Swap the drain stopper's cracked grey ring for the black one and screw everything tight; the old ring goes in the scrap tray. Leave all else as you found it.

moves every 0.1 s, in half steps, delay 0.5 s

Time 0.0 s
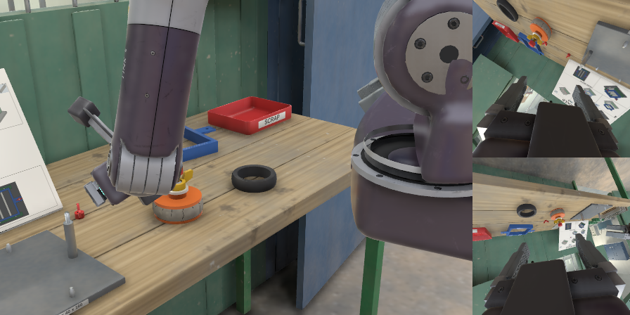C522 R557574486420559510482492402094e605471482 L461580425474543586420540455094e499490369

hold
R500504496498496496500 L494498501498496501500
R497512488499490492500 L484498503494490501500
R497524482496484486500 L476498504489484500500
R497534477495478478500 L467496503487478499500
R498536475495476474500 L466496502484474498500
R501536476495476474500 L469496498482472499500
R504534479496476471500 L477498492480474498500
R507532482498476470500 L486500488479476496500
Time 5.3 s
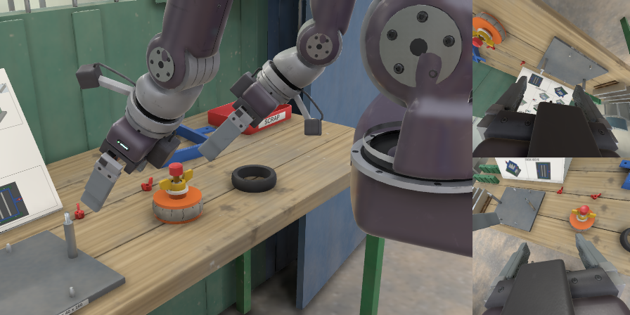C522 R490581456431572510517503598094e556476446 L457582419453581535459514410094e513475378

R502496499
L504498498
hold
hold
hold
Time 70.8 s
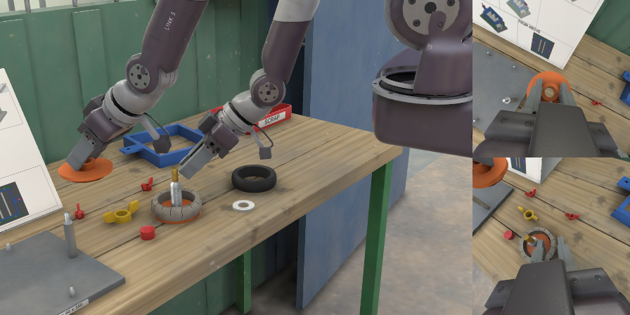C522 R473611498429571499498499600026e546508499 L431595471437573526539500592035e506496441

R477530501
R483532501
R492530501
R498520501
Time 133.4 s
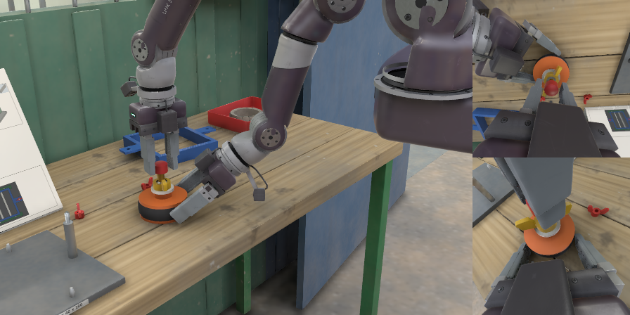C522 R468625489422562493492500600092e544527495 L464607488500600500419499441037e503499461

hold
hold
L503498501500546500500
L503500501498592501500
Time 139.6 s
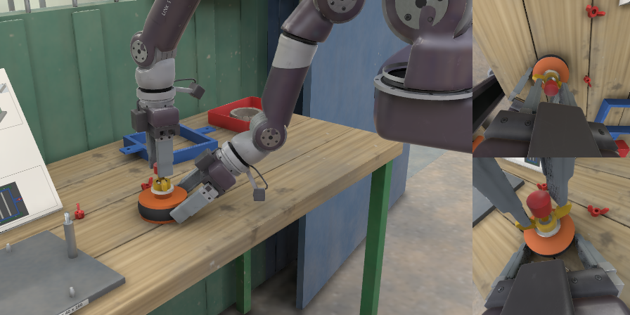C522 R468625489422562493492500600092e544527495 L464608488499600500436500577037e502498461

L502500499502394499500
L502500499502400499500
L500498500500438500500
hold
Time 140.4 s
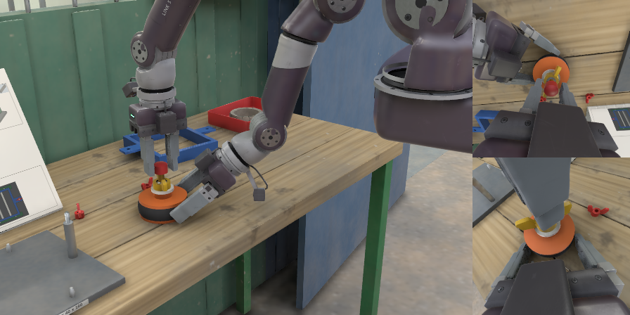C522 R468625489422562493492500600092e544527495 L464608488500600500419500442037e502498461

hold
hold
hold
L502498499498546501500
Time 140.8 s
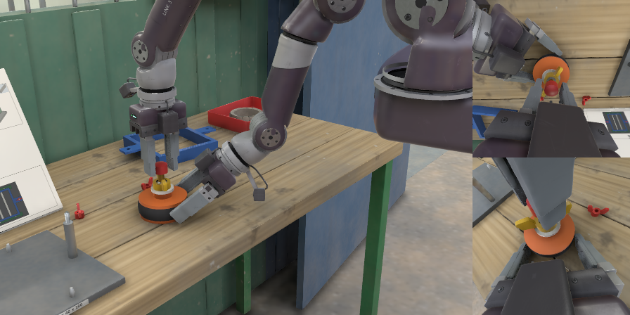C522 R468625489422562493492500600092e544527495 L464608488499600500419499441026e503498461

L502498499498592501500
L502498499498606501500
L502498499496606502500
L503498501496606502500
L503498501498606501500
L503498501498608501500
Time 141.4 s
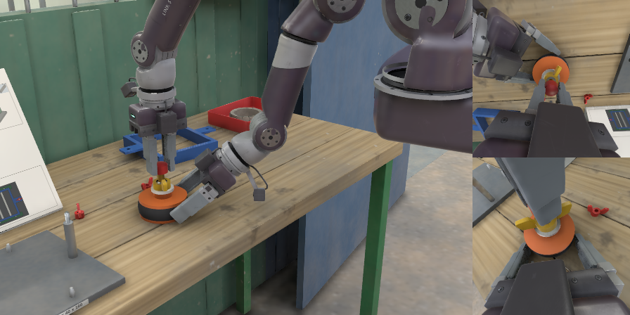C522 R468625489422562493492500600092e544527495 L464608488499600500412500453026e503498460

L503498501498608501500
L503498501498606501500
L502498499497606499500
L502498499497608499500
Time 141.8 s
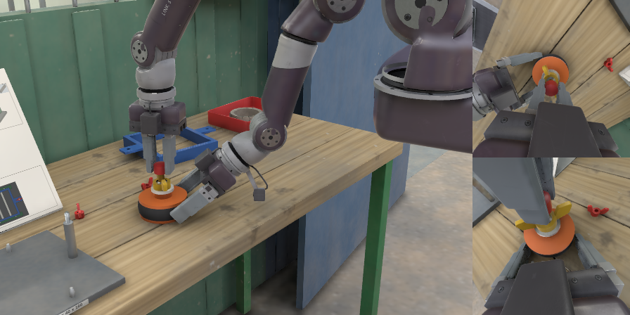C522 R468625489422562493492500600092e544527495 L464608488499600500409499542026e502498461

L502498499496606502500
L502498499496606502500
L502498499496606502500
L502498499496606502500
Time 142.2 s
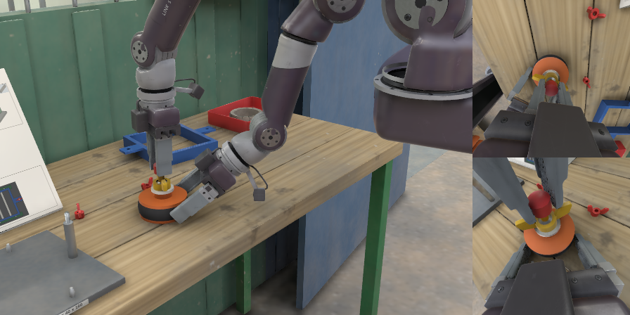C522 R468625489422562493492500600092e544527495 L464608488499600501459499591026e502498461

L502498499496606502500
L502498499496606502500
L502498499496608502500
L502498499496606502500
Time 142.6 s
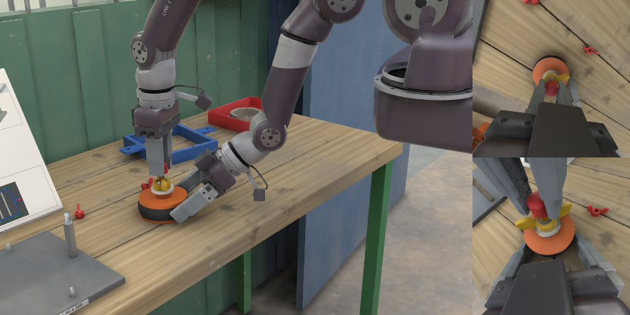C522 R468625489422562493492500600092e544527495 L464608488500600501549499587026e502498460

L502498499498606501500
L502498499498608501500
L502498499499606503500
L502498499499606503500
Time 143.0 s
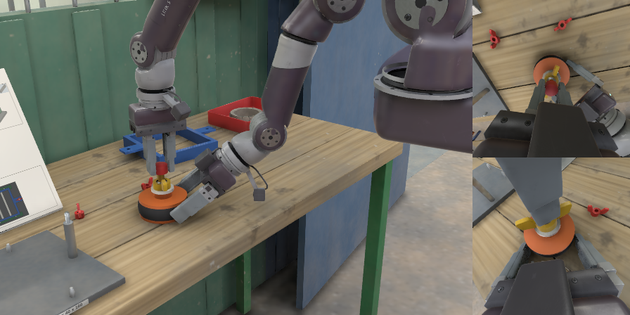C522 R468625489422562493492500600092e544527495 L464608488500600501597500524026e502498461

L502500499498606501500
L502498499498606501500
L502498499498608501500
L502500499498608501500
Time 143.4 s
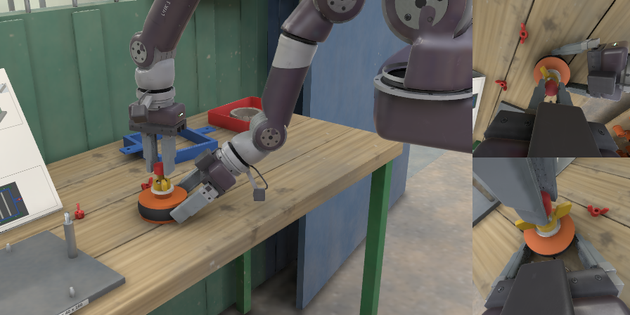C522 R468625489422562493492500600092e544527495 L464608488500600500583500445026e502498461

L502498499498600501500
L502498499498562501500
L502498499498520501511
hold
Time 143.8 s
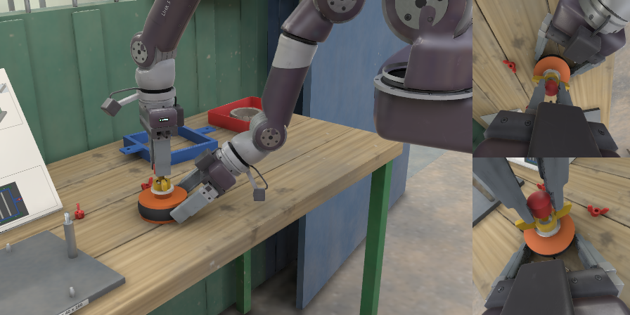C522 R468625489422562493492500600092e544527495 L464608488500600500517500401026e502498461

hold
hold
L500500500498492501500
L500500500500454500500
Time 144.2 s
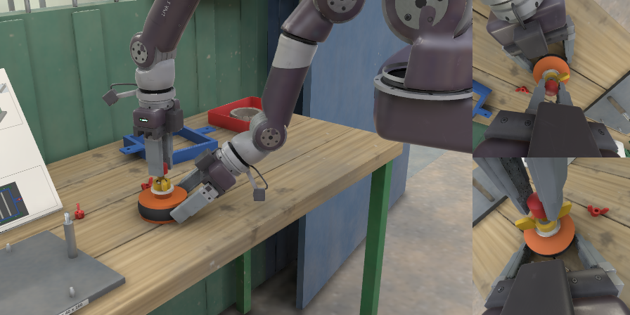C522 R468625489422562493492500600092e544527495 L464608488500600501459501409026e502498461

L503498501503414501500
L502498499503396501500
L502498499500394500500
L500498500500394500500
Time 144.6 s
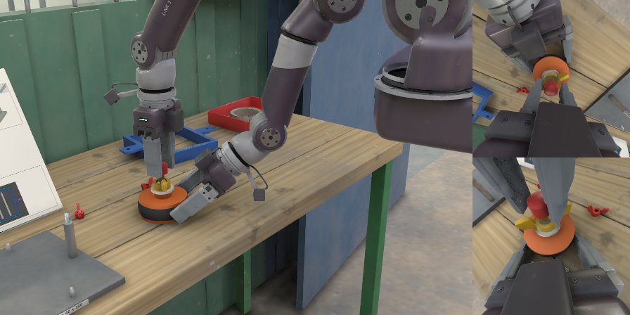C522 R468625489422562493492500600092e544527495 L464608488500600500460500408037e502498461

L501498502502394499500
L503500501502392499500
L502500499502392499500
L502498499503394501500
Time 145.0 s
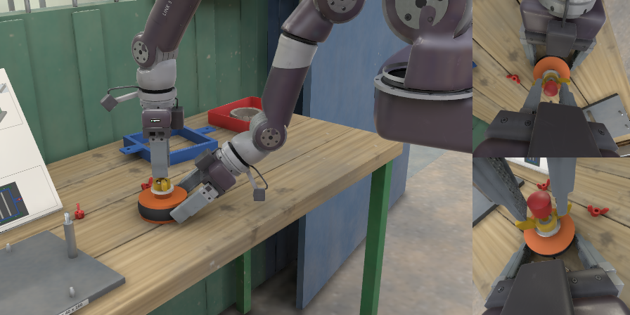C522 R468625489422562493492500600092e544527495 L464608488499600500523500403037e502498461

L500498500501394502500
L500498500500394500500
L502498499502394499500
L502500499502392499500
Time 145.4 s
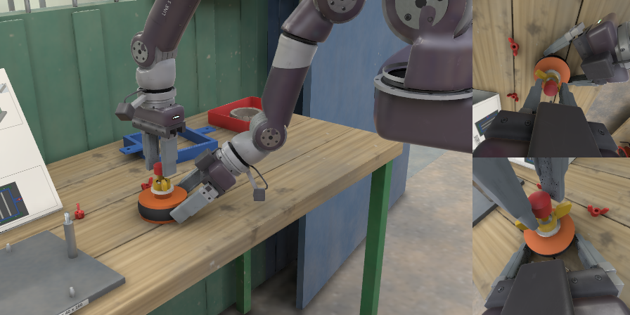C522 R468625489422562493492500600092e544527495 L464608488500600500587500451037e502498461

L502500499502392499500
L500498500503394501500
L502498499503394501500
L503498501502394499500
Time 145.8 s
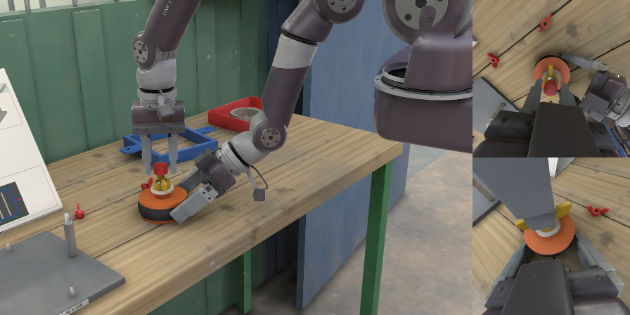C522 R468625489422562493492500600092e544527495 L464608488499600500595501530037e502498461

L501498502502394499500
L500498500502394499500
L502498499502392499500
L502500499503394501500
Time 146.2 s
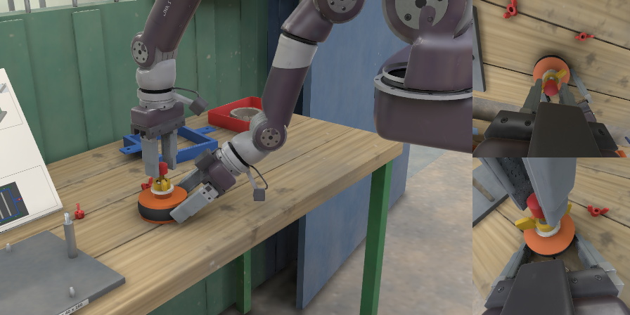C522 R468625489422562493492500600092e544527495 L464608488499600500543500591037e502498461

L502500499501394502500
L500498500500394500500
L501498502502394499500
L502498499503394501500
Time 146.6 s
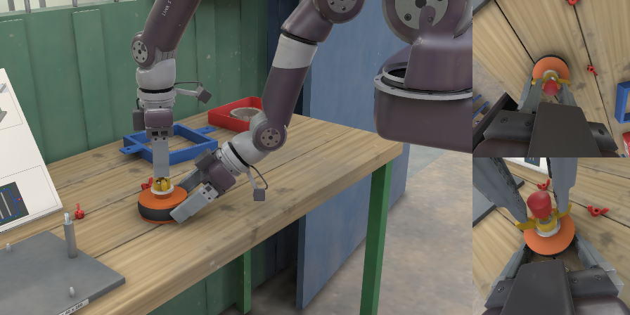C522 R468625489422562493492500600092e544527495 L464608488500600500462500593037e502498461

L502498499503392501500
L500498500502394499500
L500498500502402499500
L502500499500438500500
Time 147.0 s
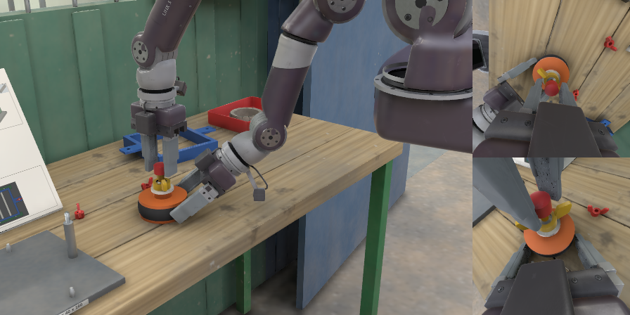C522 R468625489422562493492500600092e544527495 L464608488500600500407500536037e502499461

Le508506499
L501498502
L501498502501500502463
hold
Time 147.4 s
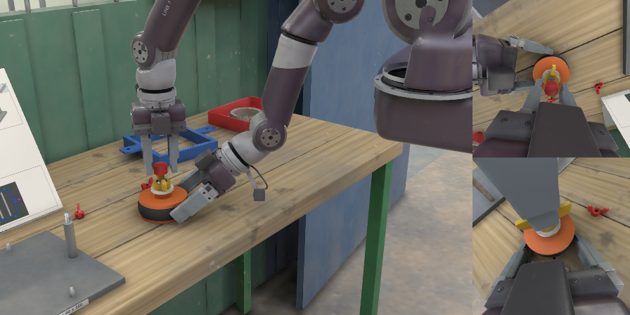C522 R468625489422562493492500600092e544527495 L464608488500600500410500457037e502498461

L502498499
hold
hold
hold
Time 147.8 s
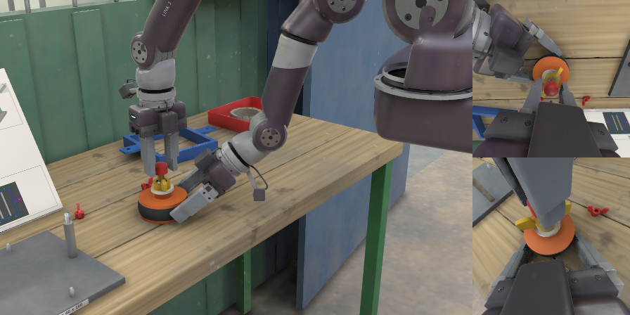C522 R468625489422562493492500600092e544527495 L464608488500600500419500441037e503499461

L502498499498544501500
L502498499497588499500
L502498499498600501500
L502500499498600501500
L502500499498602501500
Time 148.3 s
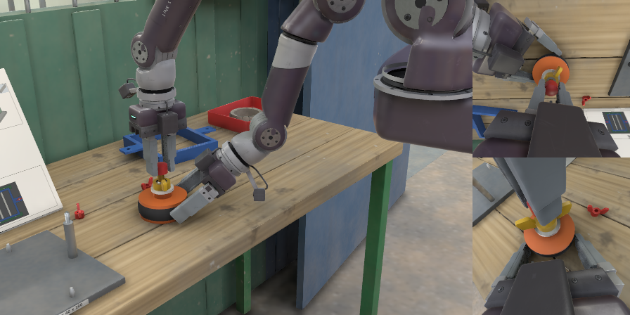C522 R468625489422562493492500600092e544527495 L464608488499600500419500441026e503499460

L502500499498602501500
L503500501496600502500
L503500501496600502500
L503500501498602501500
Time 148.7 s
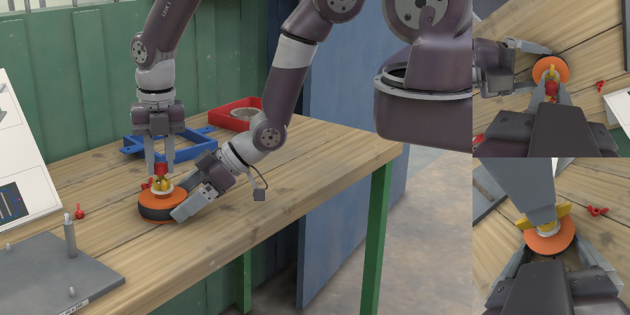C522 R468625489422562493492500600092e544527495 L464608488500600501400500499026e502499460

L504500500500600500500
L504500498497600499500
L504500498497602499500
L504500498498600501500
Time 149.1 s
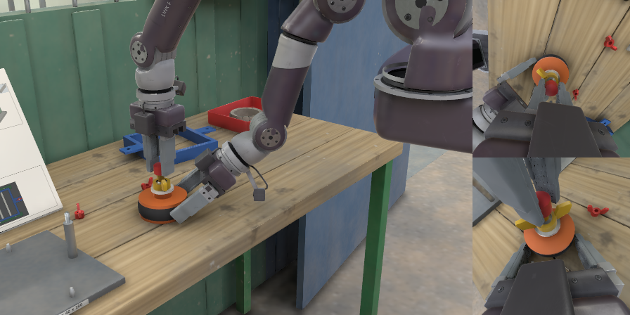C522 R468625489422562493492500600092e544527495 L464608488500600500421500562026e503499461

L504502498498600501500
L504502498496602500500
L504502498496600500500
L504502498496600502500
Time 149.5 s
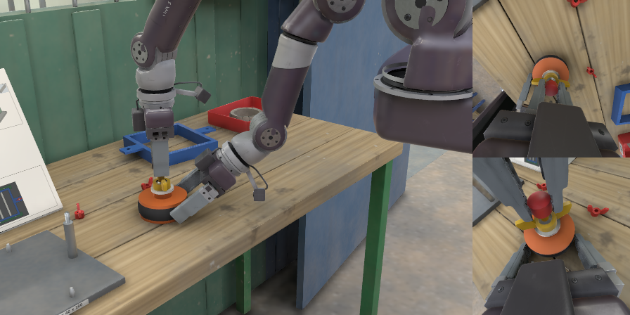C522 R468625489422562493492500600092e544527495 L464608488499600500498500600026e502499460

L502502499496600502500
L502502499496602502500
L502502499496602502500
L502502499498600501500
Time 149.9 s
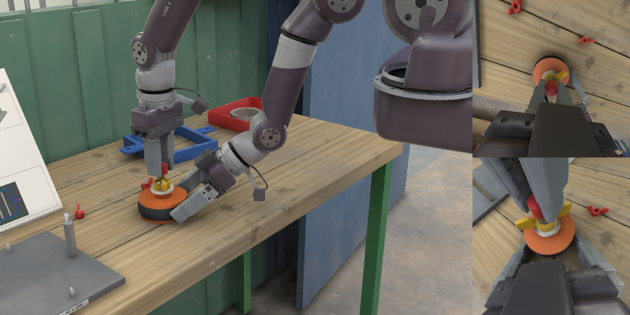C522 R468625489422562493492500600092e544527495 L464608488500600501569500573026e502499460

L502502499498602501500
L502502499498600501500
L502502499498600501500
L502504499498602501500
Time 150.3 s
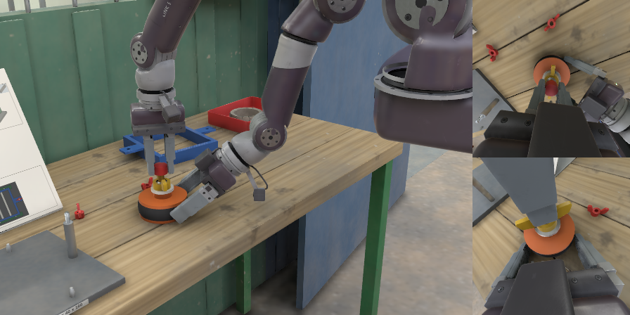C522 R468625489422562493492500600092e544527495 L464608488500600500600500504026e502499461

L502504499498596501500
L502504499498558501500
hold
L502502499500506500500
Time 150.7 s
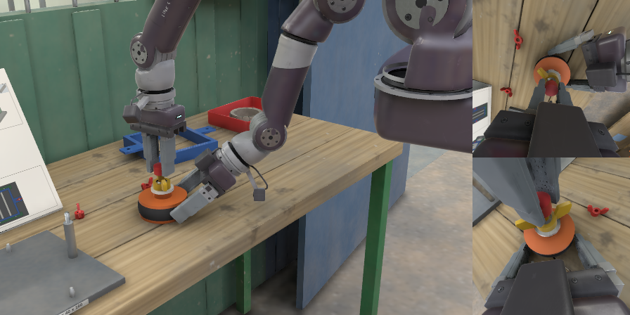C522 R468625489422562493492500600092e544527495 L464608488500600500574500433026e502499461

hold
hold
R502502499
R502498499499500498510 L502502499500500500524
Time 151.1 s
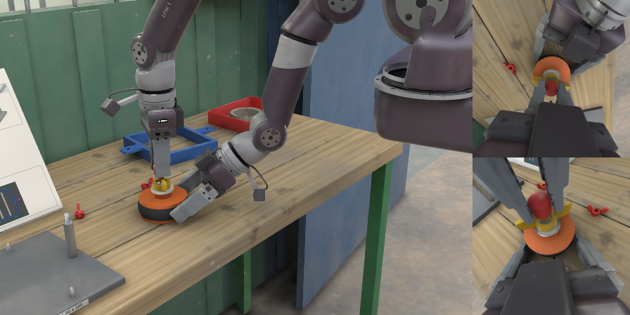C522 R468625489422562494492500600092e544527495 L464609488500600500529500404026e502499461

hold
hold
hold
hold
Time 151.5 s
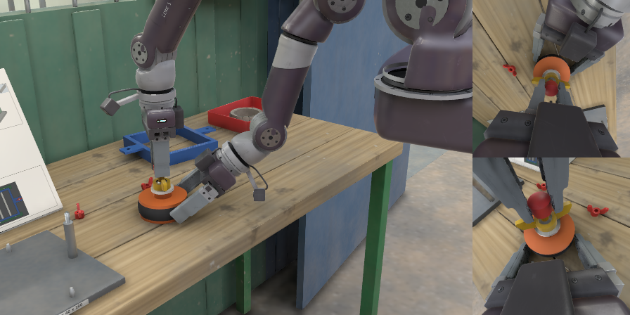C522 R468625489422562494492500600092e544527495 L464609488500600500528500404026e502499461

hold
R503498501 L503496501
R507496501 L503486501
R513494501 L504472498501500502505
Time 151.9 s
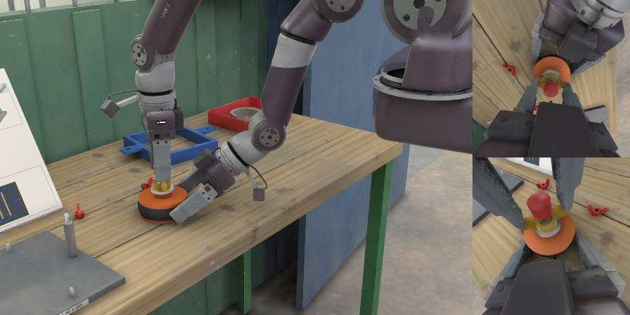C522 R468625489422563494492500600094e544527495 L464609488500600500528500404050e502499461

R529486501 L508456494502498504500
R546474502 L518446490505494507514
R561458505 L528448484509490511500
R572446506 L534454477513486514511e541442468
R572440506 L537462475515484515500
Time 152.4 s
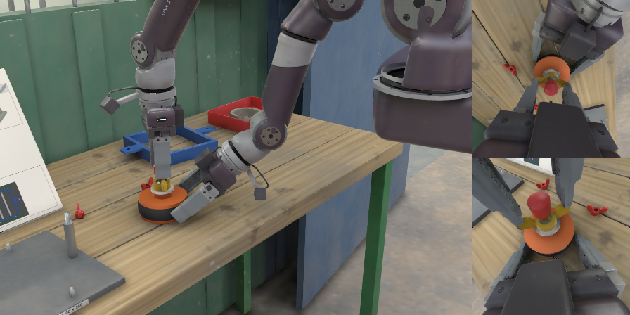C522 R469625489423563493492500600094e544526495 L464606488499600500528500404051e503496460

R565442505 L536468476515484515504
R547458504 L527478482511488511500
R529474503 L517486488507494506500
R513488501 L507494495503498503500
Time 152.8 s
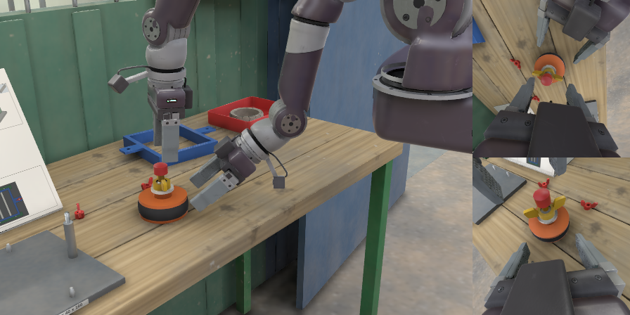C522 R482616490422563493492500600094e549514495 L469595484491599507534509407076e510483455

L504498498
R502498499
hold
hold
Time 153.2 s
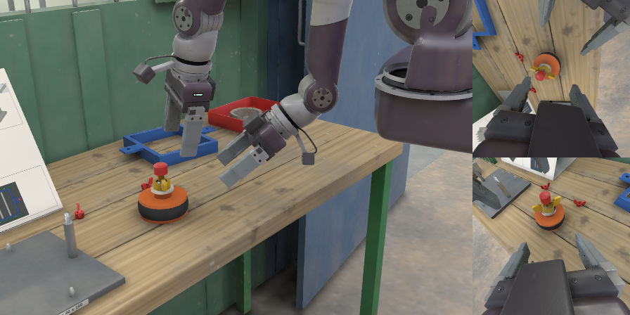C522 R493607491422563493492500600094e555504496 L475590480480597514541521411080e517475450

hold
hold
hold
hold
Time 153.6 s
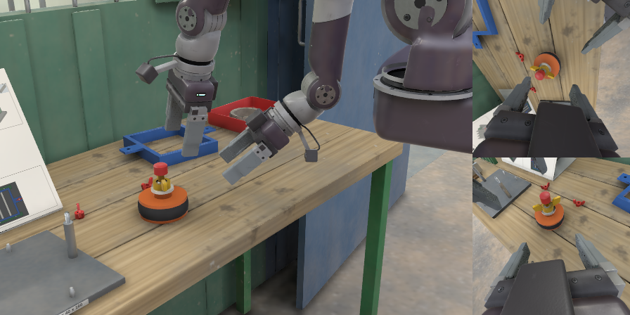C522 R493606491422563493492500600094e555503496 L475590480480597515541522412080e517475450

hold
hold
hold
hold
